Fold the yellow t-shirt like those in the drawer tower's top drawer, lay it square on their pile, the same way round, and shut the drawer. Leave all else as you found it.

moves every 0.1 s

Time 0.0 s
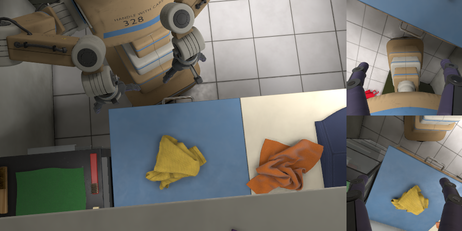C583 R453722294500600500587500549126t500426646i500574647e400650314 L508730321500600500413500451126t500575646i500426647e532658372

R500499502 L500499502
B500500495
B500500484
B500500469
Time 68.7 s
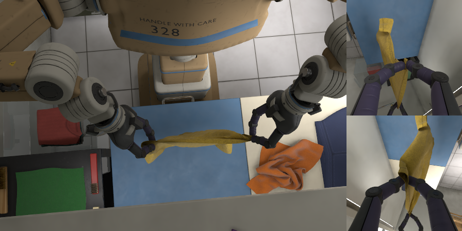C583 R484669257543585469506531595000t500495647i500510648e402614285 L546669262471588463520468407000t500510645i500495644e618604305

R500498502
hold
hold
hold
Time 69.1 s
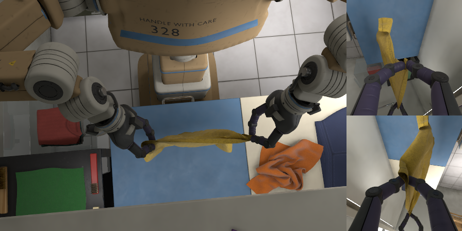C583 R484669257543585469506531595000t500495647i500510648e402614285 L546669262471588463520468407000t500510645i500495644e617604305

hold
hold
hold
hold
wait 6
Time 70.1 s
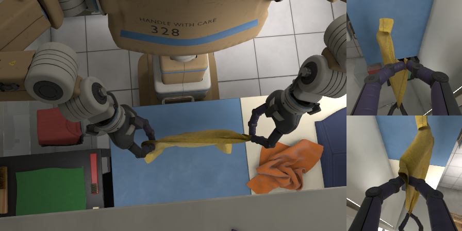C583 R484669257543585469506531595000t500495647i500510648e402614285 L546669262471588463520468407000t500510645i500495644e617604305

R500502501e502508496 L500501501e501509496
R500509501e503521493 L500508501e501523490
R500516501e504532491 L500517501e501535487
R500522501e505536491 L500523501e500540487
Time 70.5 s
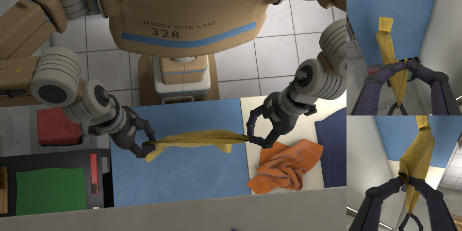C583 R484674257543585469506531595000t500495647i500510648e402622282 L546674262471588463520468407000t500510645i500495644e618612302

R500525502e505537492 L500525502e499540488
R500523502e504533493 L500523502e499537490
R500519502e503526496 L500519502e498532492
R500519502e502523498 L500519502e498530493
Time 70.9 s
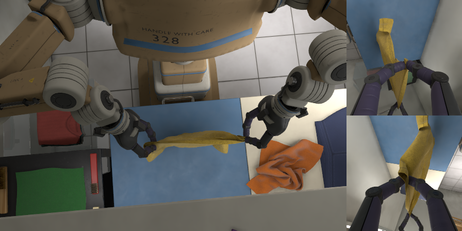C583 R484685257543585469506531595000t500495647i500510648e404636280 L546685262471588463520468407000t500510645i500495644e617628298

R500516502e501519499 L500515502e498524496
R500509502e501513500 L500509501e498516499
hold
hold
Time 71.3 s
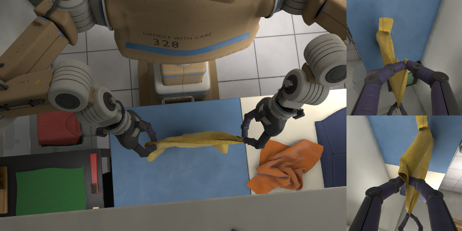C583 R484688257543585469506531595000t500495647i500510648e404641280 L547688262471588463520468407000t500510645i500495644e617635297

hold
hold
R500499501
L500499502
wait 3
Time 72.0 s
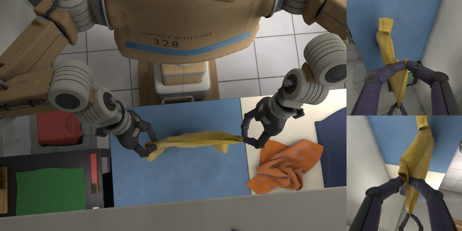C583 R484688257543585469506531595000t500495647i500510648e404641280 L546688262471588463520468407000t500510645i500495644e617634297

hold
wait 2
Le502492506
Le503481513
Lt500486493i500518491e502476517
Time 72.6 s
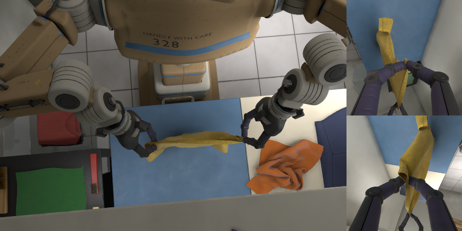C583 R484688257543585469506531595000t500495647i500510648e404641280 L546688262471588463520468407000t500510645i500495644e617630300

Lt500483491i500522487e500476517
Lt500480489i500526484e498476517
Lt500477487i500530481e496475518
Lt500474484i500533477e494476518
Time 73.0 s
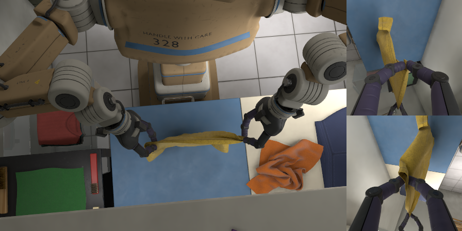C583 R484688257543585469506531595000t500495647i500510648e404641280 L546688262471588463520468407000t500510645i500495644e617619308

Lt500471482i500536473e491477518
R499498505501500501500 L499498505501501500500t500473484i500534476e493483514
R499499511503499501500e498492504 L499499511503501501500t500478488i500528483e498491509
R499499518504498501500e496487507 L499500518505502501500t500483491i500521488
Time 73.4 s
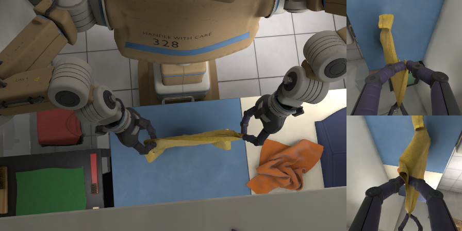C583 R483688260542586472505529596000t500495647i500510648e404639281 L546688265470589466520471406000t500510645i500496644e614611314

R498499525506497502500e496486508 L498500525506503501500t500485493i500518491
R497499528507497503500e497486508 L498499528507503501500t500486493i500516492
R497499529508496503500e498487508 L498499529508503500500
R497499529508496503500e498487508 L497500529508503500500
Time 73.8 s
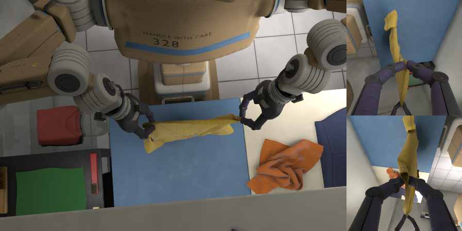C583 R482689272540590483499519598000t500495647i500510648e402633284 L545689277468592477516481403000t500510645i500495644e616611317

R497499529508497503500e498487508 L497500529508503501500t500483492i500520489
R497500529508497503500e499490506 L498500529508503501500t500484492i500519490
R497500529508497503500 L498500529508503501500t500483492i500520489
R498499527508497502500 L497500527507503500500t500480489i500524485
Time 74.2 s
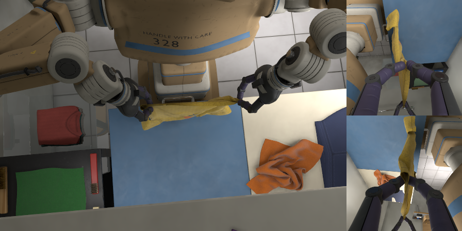C583 R481689284536593494495508600000t500495647i500510648e402628287 L544689290467594488512492401000t500510645i500495644e619611319

R498499524507497502500 L497500524507503500500t500481490i500523487
R498499520506497502500 L498499520506502501500t500484492i500519490
R498499514504498502500 L499499515504501501500t500486493i500516492
R499503509502499501500 L499503509502501500500
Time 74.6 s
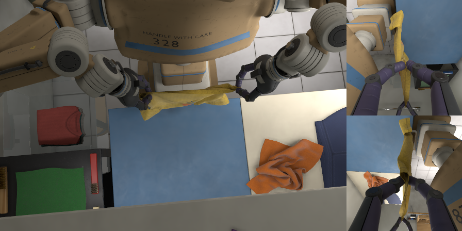C583 R480689291534594502492501600000t500495647i500510648e402628287 L544690297466594496509499400000t500510645i500495644e620612320

R500509504500500500500 L500509503
R500513499499501500500 L500513499499500500500e497501494
R500515497498501500500 L499515497498499500500e492495498
R501514496497501499500 L498516498497500499500t500484492i500519490e475474513
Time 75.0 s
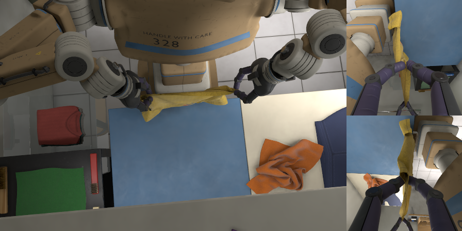C583 R481695290534594500493502600000t500495647i500510648e403630285 L543696296466594495509498400000t500510645i500495644e618612318

R501515493496501499500 L501515493496499499500t500480489i500525485e466466520
R500517489495501499500 L503515487495497500500t500477487i500528482e477482505
R501519485495502500500 L503517483495497501500t500474485i500532478e493504484
R502519482495502500500 L503519482495498500500t500472482i500535474e501515475
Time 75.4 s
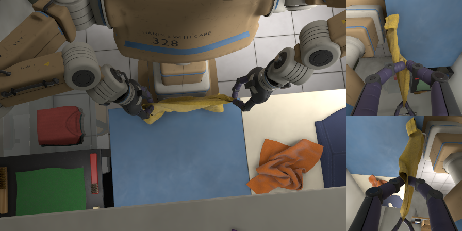C583 R481704284534594494494509599000t500495647i500510648e404635282 L544704290467594488512491401000t500510645i500495644e609604320

R503518481494502499500 L503518482494498499500t500470481i500537472e503519474
R502517483494502499500 L502517483494498499500t500472483i500535475e503520475
R501517483494502499500 L502517483494498500500t500475485i500531479e503520476
R501516482494502499500 L501517482494498500500t500478487i500528482e503522477
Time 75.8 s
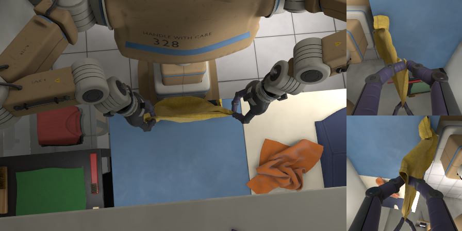C583 R482712276535592486497517599000t500495647i500510648e405641279 L545712281468592479514483402000t500510645i500496644e610612309

R501516482494502500500 L502516481494498499500t500483491i500520489e503524478
R502517481494503500500 L502516481494498499500t500480489i500524486e503525480
R502516481494503499500 L502516481494498500500t500477487i500528482e502523482
R502516482494502499500 L502516482494498500500t500474484i500532478e499520485
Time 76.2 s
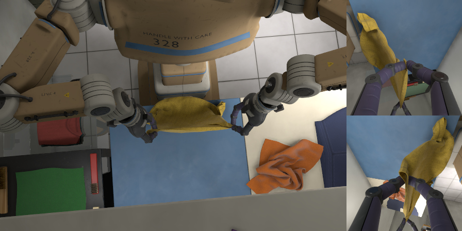C583 R483719266535591477500524597000t500495647i500510648e407647277 L546720272469591471517475405000t500510645i500496644e611623301

R502516482494502499500 L502516482494498499500t500472482i500535474e498521485
R502516482495502499500 L502517482495498499500t500470481i500536473e501524486
R502516482495502499500 L502517482495498500500t500473484i500533477e502525487
R502517482495502499500 L502517482495498500500t500470481i500536473
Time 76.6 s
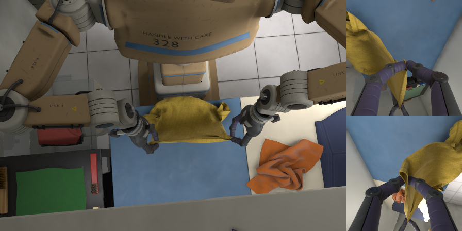C583 R484727258535589470503531595000t500495647i500510648e407654275 L546727263471589464519469407000t500510645i500496643e611632295

R502517482495502500500 L502516482495498500500
R502517482495502500500 L502517482495498500500t500473484i500533477
R502517482495501499500 L502517482496498500500t500471481i500536473
R502517482495501499500 L502517482496498499500e500526492
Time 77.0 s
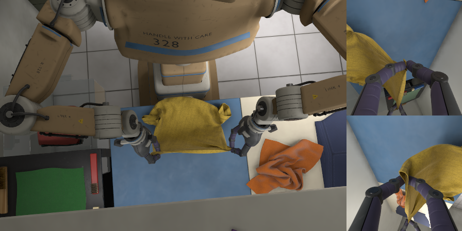C583 R484735249535586464505537593000t500495647i500510648e408662275 L547736255472587458522463410000t500510645i500496643e611640291

R501517482496502499500 L501516482495499499500e503528494
R502516482496502499500 L502516482495499500500e501523495
R502516482495502499500 L502517482495498500500t500473484i500533477
R502517482495502499500 L502517482495498500500t500470481i500536473
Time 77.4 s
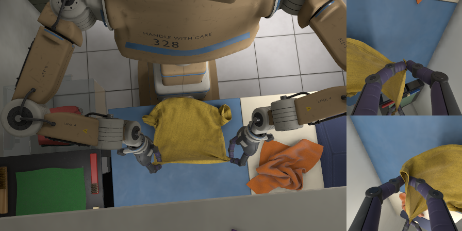C583 R485743240534584458507542590000t500495647i500510648e408669275 L548744246474584452523457413000t500510645i500496643e611650288

R502517482495502499500 L501517482495499500500
R502516481495501499500 L501516482496499500500e500524497
R502515481496501499500 L502516482496498500500e501526498
R502516481496501499500 L502516481496498500500
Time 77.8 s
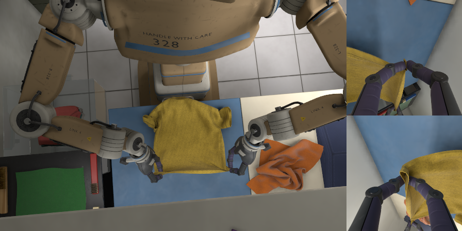C583 R486751231534581453509547588000t500495647i500510648e410675275 L549752237475581447525452416000t500510645i500496643e611660287

R502516482497501499500 L502516481497499500500
R502516481497501499500 L502516481497500500500
R502516481497501499500 L502516482497499500500
R503515481497501500500 L502515481497499500500
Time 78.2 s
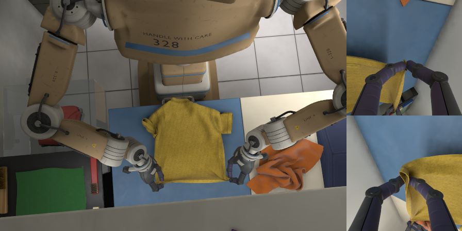C583 R486759223533579449511550586000t500495647i500510648e413681275 L549759228476579444526449418000t500510645i500496643e608667286

R503515481497501500500 L501515481497499500500
R503515481497501499500 L502515482497499500500
R502515482497501499500 L502515482497499500500e491521500
R502514481497501499500 L502515481497499500500e490524501
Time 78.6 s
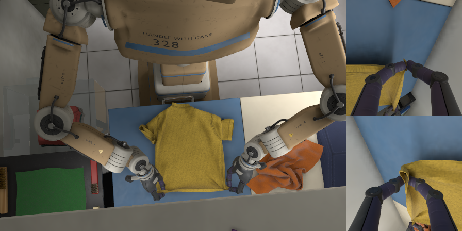C583 R487767214533578446512553584000t500495647i500510648e418685275 L550766219477577441527446420000t500510645i500496643e604675285

R503515481497501499500 L502516481497499500500
R502515481497501499500 L502516481497499500500
R502514482497501499500 L501514482
R502512484 L501512484498499500500
